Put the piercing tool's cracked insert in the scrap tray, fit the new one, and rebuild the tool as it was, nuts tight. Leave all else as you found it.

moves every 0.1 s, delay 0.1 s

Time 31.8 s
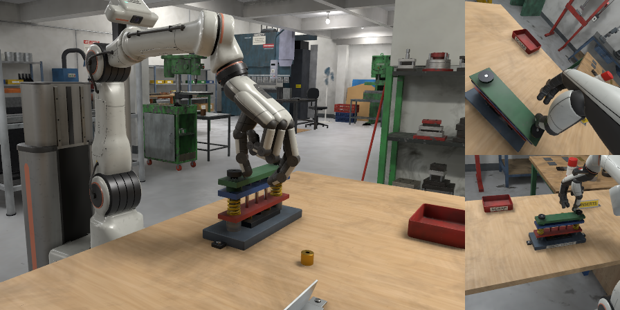C511 R515546457486599505592515464036t521545674i534601678m509602678r486557594l470555585e416489532

R483500497t501485503
R485500490t496486502
R491499485t493488502
R498499482t490494500
R506500484t489501500
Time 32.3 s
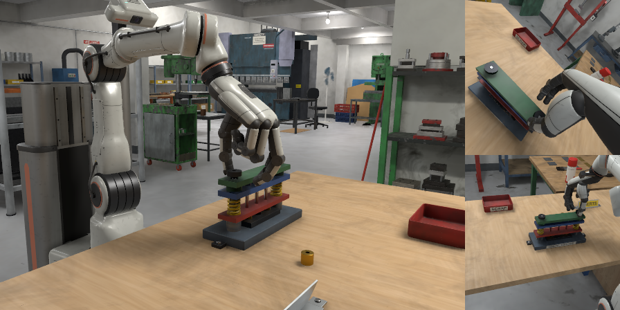C511 R508546455486599506592515463058t530522678i534601678m509602678r486557594l470555585e415489534

R511500487t489508499
R516499494t493514499
R518499501t499517498
R515499510t505517499
R510499516t510514499
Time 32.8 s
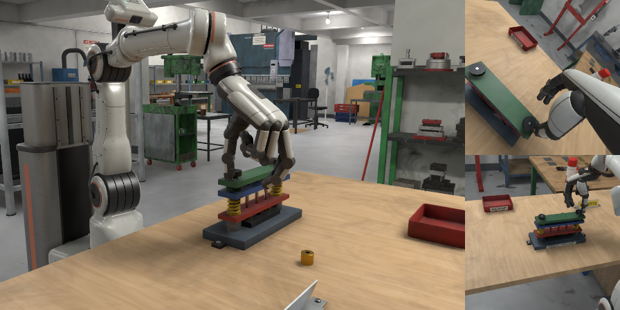C511 R513546451486599505592515463056t510524676i534601678m509602678r486557594l470555585e419489529

R502500520t513507500
R495500520t516500501
R488500513t511493502
R484500506t506490502
R488500502t501488503
